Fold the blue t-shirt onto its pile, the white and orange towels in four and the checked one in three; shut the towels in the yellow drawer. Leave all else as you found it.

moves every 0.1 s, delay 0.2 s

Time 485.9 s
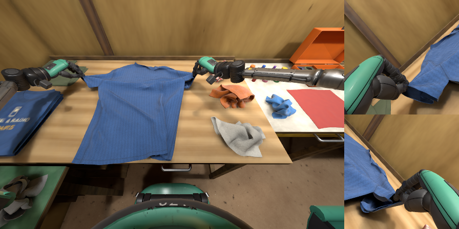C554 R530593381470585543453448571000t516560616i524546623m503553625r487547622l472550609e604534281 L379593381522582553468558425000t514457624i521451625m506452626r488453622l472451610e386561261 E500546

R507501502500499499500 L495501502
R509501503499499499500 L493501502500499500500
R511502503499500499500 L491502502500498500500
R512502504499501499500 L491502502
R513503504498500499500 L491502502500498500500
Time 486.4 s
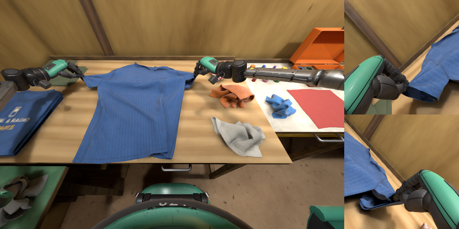C554 R533594382471586542452449571000t516560616i524546623m503553625r487547622l472550609e605534281 L377594382522582553469558425000t514457624i521451625m506452626r488453622l472451610e387561263 E500546

R513502504 L490502503
R511502503499500499500 L490502503
R511501503 L493502502500499500500
R508500502499500500500 L494501501
R505500502 L496500500500499500500
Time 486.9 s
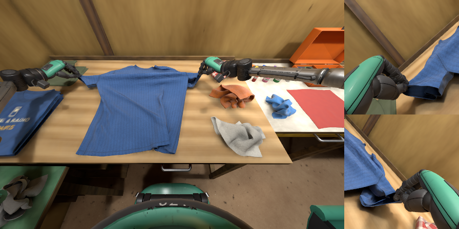C554 R539595384472587541451451572000t516560616i524546623m503553625r487547622l472550609e605533281 L372595384521582554471558424000t514457624i521451625m506452626r488453622l472451610e390561267 E500546

R502500501 L498499500
R501500500 Li497521490
hold
hold
hold
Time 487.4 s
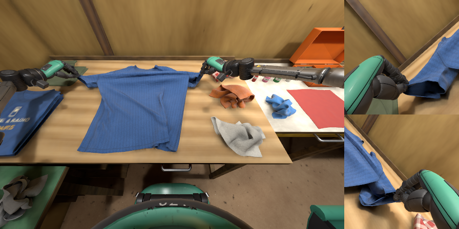C554 R541596385472588540451452572000t516560616i524546623m503553625r487547622l472550609e605533281 L371596384521582554472558424000t514457624i521451625m506452626r488453622l472451610e391560268 E500546

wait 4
R500501498499500499500 L500501498
R500502495 L500502496499500501500
R499503492499500499500 L500504493
R499505489498500498500 L500505490498499501500
R498507486497500498500 L501507487497500501500
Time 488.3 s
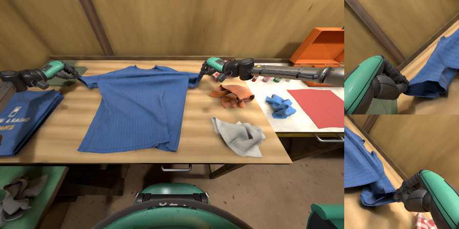C554 R541596383473588539450453573000t516560616i524546623m503553625r487547622l472550609e605532281 L371597383520582553471557423000t514457624i522451625m506452626r488453622l472451610e390560267 E500546

R497507485496500498500 L501508486496500501500
R497508485496500497500 L501508486496500501500
R496508485496500497500 L501508486496500502500e489496484
R496509485495500497500 L502509485496500502500
R496508485495500497500 L502509485495500502500t505467482
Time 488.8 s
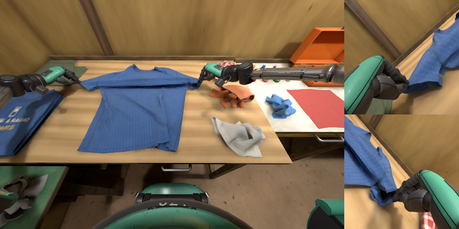C554 R540601376477591534448459575000t516560616i524546623m503553625r487547622l472550609e605528280 L371601376518586549471552420000t515457624i522451625m506452626r488453622l472451610e386562259 E500546

R496507486495500497500 L502507486495500501500
R497507488495500497500 L502506488496500501500
R498504492 L501505491
R499502494498500498500 L501503494498501501500
R500501497
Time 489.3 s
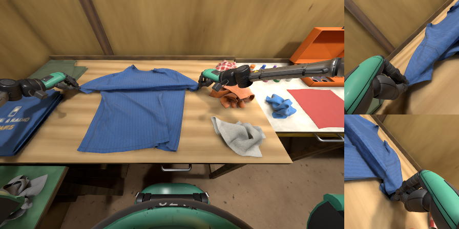C554 R538605368482595526447469579000t516560616i524546623m503553625r487547622l472550609e603520281 L372605369515589542469545416000t515457624i522451625m506452626r488453622l472451610e381559252 E500546

R500500499
hold
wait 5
Rt502505497i496495497m501495497r500504500l499503501 Lt504475487i498513494m499508495r499496500l499496500
Rt500484505i497508501m501507500r500510500l498514502 Lt501498497i499497499m498492499r499486501l498488501
Rt500471508i498523503m501515501r499522502l499521501 Lt500518501i498479501m498480500r499477501l499477501
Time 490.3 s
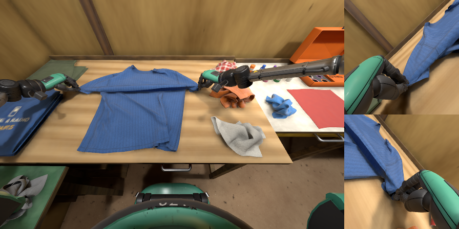C554 R538605367483596524446471579000t516560616i524546623m503553625r487547622l472550609e602518281 L372605368515590541468543416000t514457624i522451625m506452626r488453622l472451610e380559251 E500546

Rt500463509i499525503m501521501r500524501l501522499 Lt499525501i496476500m499477500r499474501l501477500
Rt501456510i499527503m501524502r500516499 Lt500527501i497478499m500483499r501485499
Rt502448510i499524503m502526503r501508498l502508499 Lt500513500i499489499m500490499
Rt502441510i499520504m503526503 Lt500503500i500496500r501499499l500497499
Rt500481501i499505501m501504501 Lm500498500
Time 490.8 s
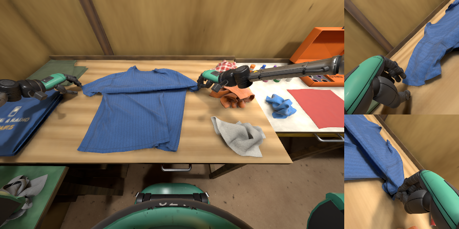C554 R538605367483596524446471579000t515560613i522552621m503559622r487572623l472574610e602518282 L372605368515590541468543416034t515478624i521429625m504429626r486426623l472426610e380559251 E500546

Rt498503500i500501500m499495500r500501500 Li500501500
Rt498512500i500501500 Li500501500
Rt499510500m499495500
Rt500505500
hold
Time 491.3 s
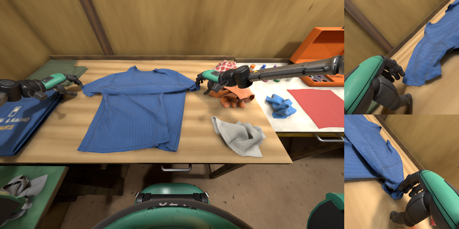C554 R538605367483596524446471579046t515514624i521574625m504576625r488575621l473577609e602518281 L372605368515590541468543416041t515481624i521425625m504425625r488425622l472424609e380559251 E500546

hold
hold
R500497499t500499500i500501500m500501500r500501500l500501500 L499498499t500501500i500499500m500499500r500499500l500499500
R501493498 L497495498
R503488497 L495491497
R505484496 L494487496
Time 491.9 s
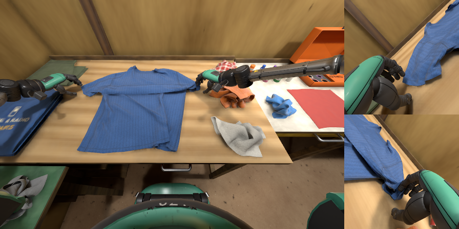C554 R538605367483596524446471579041t515519624i521575625m504575625r488575621l473577609e602518281 L372605368515590541468543416041t515481624i521425625m504425625r487425622l472423609e380558251 E500546

R505481497 L495484496
R504480498 L498483497
R502479500500501500500 L502481500500499500500
R499477502500503500500e502489493 L507478503499499500500
R498475503500505500500e500488494 L512474504498499500500
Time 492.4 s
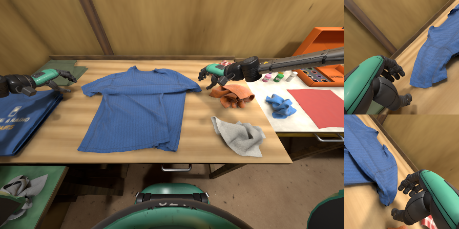C554 R541595366484595525447470579042t515518624i521575625m504575625r488576621l473578609e602511278 L370597366515590541468543416042t515482624i521425625m504424625r487424622l472423609e378555249 E500546

R497472505499505500500e497485495 L517471506498498500500
R495472506499505500500e495486497 L519470507499498501500
R494473507500505500500 L520470508499498501500
R494474508500506500500 L522471508498498500500
R494476510500506500500e492489500 L524473508498498500500
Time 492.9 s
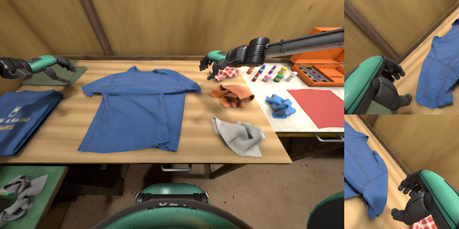C554 R539582368485596526454470584042t515518624i521575625m504575625r488576621l473578609e602504276 L378583369513591539471541413042t515482624i521425625m504424625r487424622l472423609e376549248 E500546

R494479511500505500500e497499502 L527478509499498500500
R493484511501505500500e499505504 L530482510499497501500
R492487513501506501500e498508507 L533486511499496501500
R491489514501506501500e497510509 L534489511500496500500
R491489514501505500500e496510509 L534489511500497500500
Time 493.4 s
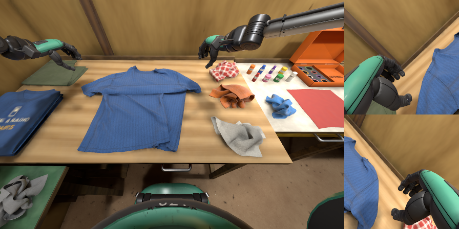C554 R535571374488595528462470587042t515518624i521575625m504575625r488576621l473578609e598500276 L392571374510593536475538411042t515482624i521425625m504424625r487424622l472423609e377546251 E500546

R491490513501505500500e495511510 L535490511499497500500
R491491514501506500500e494509509 L536490511499496500500
R491490514502506500500e492508510 L535490511499496500500
R490491514501505500500e492510510 L535491510499496500500
R490490514501505501500e491509510 L535490510500497500500
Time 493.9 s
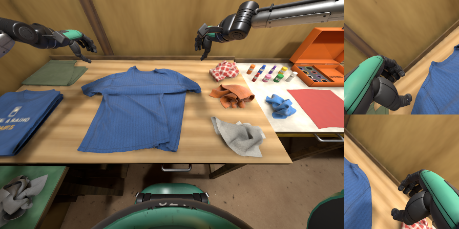C554 R530566382491595530472469591042t515518624i521575625m504575625r488576621l473578609e596505281 L411566380507593536481537409042t515482624i521425625m504424625r487424622l472423609e381547260 E500546

R491490514501506501500 L535489511500497500500
R491490513502506500500 L535490511499496500500
R491490513502505500500 L534491510499496500500
R491490512501505500500 L531492509499497500500
R493492510501504500500 L525492508500498501500e513496516
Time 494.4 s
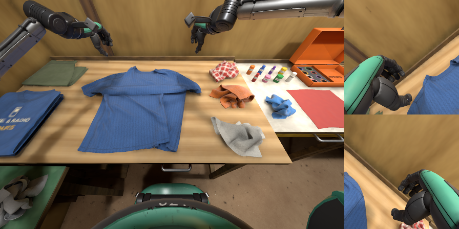C554 R525561389493594533481467592042t515518624i521575625m504575625r488576621l473578609e590509287 L429561386505594535487535407042t515482624i521425625m504424625r487424622l472423609e389549271 E500546

R495495507501503500500 L517494505500498501500
R497497504 L510497503
L505498501
hold
hold
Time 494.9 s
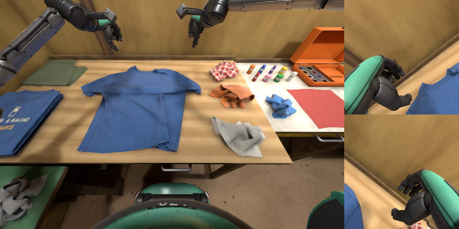C554 R522558393495594534486466593042t515518624i521575625m504575625r488576621l473578609e583508289 L439558389503594534490534406042t515482624i521425625m504424625r487424622l472423609e395547279 E500546

hold
hold
R501500500
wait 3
B501504500
B502515500
B505531500
B507544499
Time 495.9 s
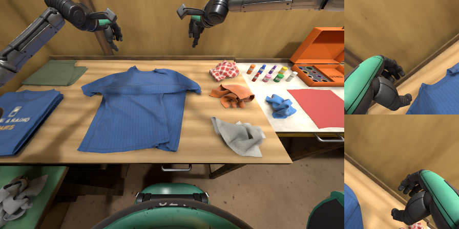C554 R522558394495594534486465593042t515518624i521575625m504575625r488576621l473578609e583508290 L439558389503594534490534407042t515482624i521425625m504424625r487424622l472423609e395547279 E500546

B508551499
R495500500 B507550500
B506541500
B504526499
B502510499
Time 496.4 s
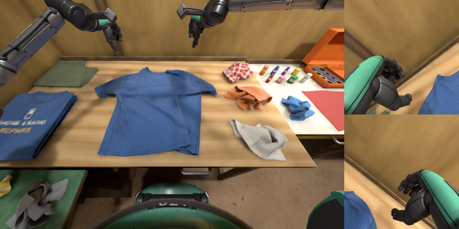C554 R523558393495594534486466593042t515518624i521575625m504575625r488576621l473578609e585508289 L440558389504594534490534406042t515482624i521425625m504424625r487424622l472423609e397547279 E500546

hold
hold
hold
hold
hold
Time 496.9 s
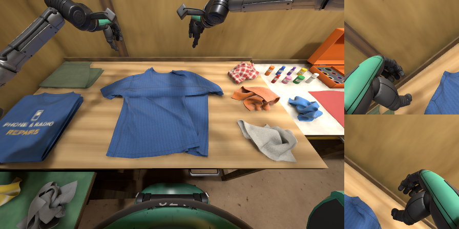C554 R523558393495594534487465593042t515518624i521575625m504575625r488576621l473578609e583508289 L439558389503594534490534407042t515482624i521425625m504424625r487424622l472423609e394547279 E500546

hold
hold
hold
hold
R499501500 L499501500
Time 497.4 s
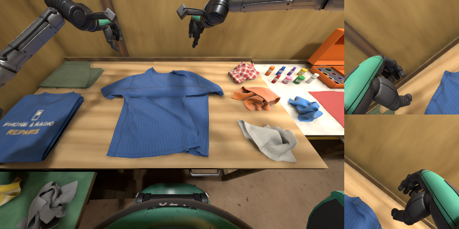C554 R523558393495594534486465593042t515518624i521575625m504575625r488576621l473578609e584508289 L439558389503594534490534407042t515482624i521425625m504424625r487424622l472423609e395547279 E500546

R499507500e507521504 L500506500e503512502
R500515500499500500500e513543508 L500514501e504527504
R502525501e514557510 L501524501499500500500e504537506
R501529503e512560510 L500528502e504541506
R500529502500500500500e509558509 L500528502e504540505
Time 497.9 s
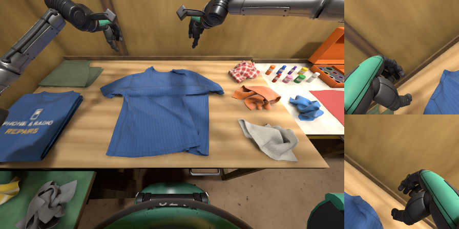C555 R522559393495594534486466593042t515518624i521575625m504575625r488576621l473578609e586514291 L440559388503594534490534407042t515482624i521425625m504424625r487424622l472423609e396550279 E500546

R499524500e506549508 L500524500500500500500e502535505
R500519499e505543507 L500519499e501531506
R500519499e504543507 L500519499e501531506
R500520500e503543507 L500520500e501532506
R500519500e502543507 L500519500e501532507
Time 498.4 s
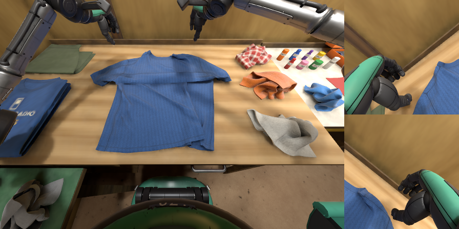C558 R522559386495594533486466593042t515518624i521575625m504575625r488576621l473578609e591528288 L439558382503594533490533406042t515482624i521425625m504424625r487424622l472423609e398556275 E500546

R500518499e500546508 L501517499e502533507
R500514498e498547508 L500513498e503532508
R499507498e496543509 L500506498501500500500e504528510
R500499498501500500500e494529506 L500498499e504516507
Re496513502 Le503505503
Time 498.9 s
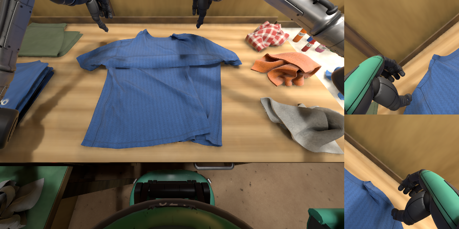C563 R522553379495594533486466593042t515518624i521575625m504575625r488576621l473578609e592537285 L439553375503594533490533406042t515482624i521425625m504424625r487424622l472423609e398558271 E500546

hold
L500502498
hold
hold
Le490488497
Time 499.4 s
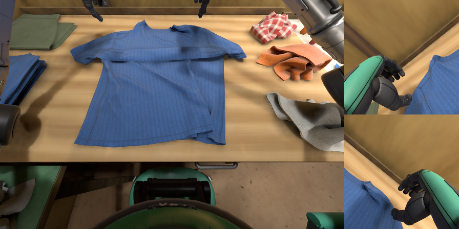C564 R522549377494594534486465593042t515518624i521575625m504575625r488576621l473578609e590541285 L439549373503594534490534407042t515482624i521425625m504424625r487424622l472423609e400558272 E500546

Le481477494
Le480473493
Le483474493
Le486474494
Le488475494
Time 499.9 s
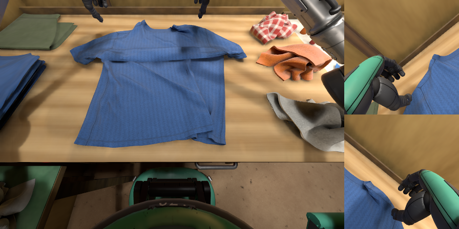C564 R522549377494594534486465593042t515518624i521575625m504575625r488576621l473578609e590541285 L439549373503594534490534407042t515482624i521425625m504424625r487424622l472423609e394550270 E500546

L500501499e490475495
Le491476495
Le493477496
Le495478496
L499499500e496478496
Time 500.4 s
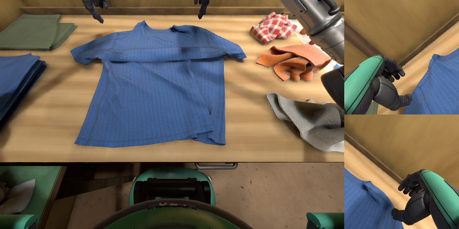C564 R523549377494594534486465593042t515518624i521575625m504575625r488576621l473578609e590541285 L439549373503594534490534407042t515482624i521425625m504424625r487424622l472423609e388537267 E500546

Le497481496
hold
hold
hold
hold
